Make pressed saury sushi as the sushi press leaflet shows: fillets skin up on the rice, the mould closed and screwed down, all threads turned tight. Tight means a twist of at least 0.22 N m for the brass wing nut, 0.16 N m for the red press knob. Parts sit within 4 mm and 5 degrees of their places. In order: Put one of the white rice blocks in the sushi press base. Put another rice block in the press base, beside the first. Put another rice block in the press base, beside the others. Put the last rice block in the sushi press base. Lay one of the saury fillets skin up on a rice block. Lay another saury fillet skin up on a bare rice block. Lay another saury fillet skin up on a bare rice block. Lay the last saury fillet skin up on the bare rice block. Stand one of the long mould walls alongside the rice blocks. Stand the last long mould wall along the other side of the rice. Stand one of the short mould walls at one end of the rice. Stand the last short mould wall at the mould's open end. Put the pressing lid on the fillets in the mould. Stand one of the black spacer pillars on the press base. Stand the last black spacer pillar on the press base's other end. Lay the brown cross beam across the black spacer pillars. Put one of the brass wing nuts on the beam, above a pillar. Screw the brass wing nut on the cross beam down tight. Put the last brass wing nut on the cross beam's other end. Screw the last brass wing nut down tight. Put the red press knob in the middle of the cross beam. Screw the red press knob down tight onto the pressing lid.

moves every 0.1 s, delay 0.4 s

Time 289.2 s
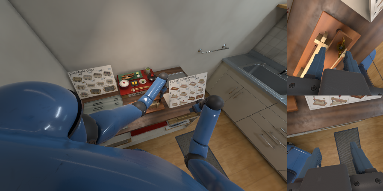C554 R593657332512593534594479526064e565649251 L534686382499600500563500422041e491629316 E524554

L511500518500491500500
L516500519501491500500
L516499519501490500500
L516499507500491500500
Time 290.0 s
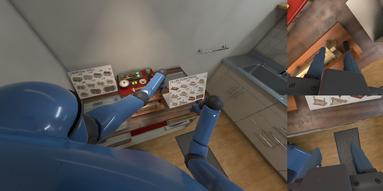C554 R593657332512593534594479526064e565649251 L536686395499600500582500443041e494618326 E524554

L492500475500491500500
L488501473499491500500
L488501473499491500500
L485500483500491500500
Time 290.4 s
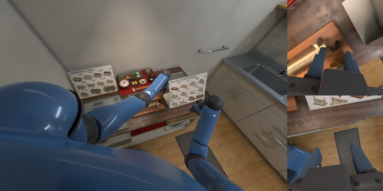C554 R593657332512593534594479526064e565649251 L541686389499600500589501455041e497617325 E524554

L482499495500491500500
L480500503500491500500
L482500507500491500500
L490500514499491501500
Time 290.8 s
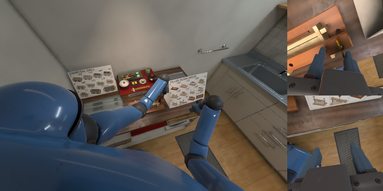C554 R593657332512593534594479526064e565649251 L537686379500600500595500468042e491631314 E524554

L499500519500491501500
L503499514
L502499506500498500500
hold
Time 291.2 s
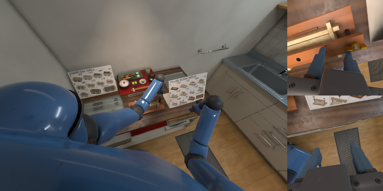C554 R593657332511593534594479526064e565649251 L529686380500600500598500482041e486635312 E524554

hold
hold
L500500510500496500500
L501500519500493500500
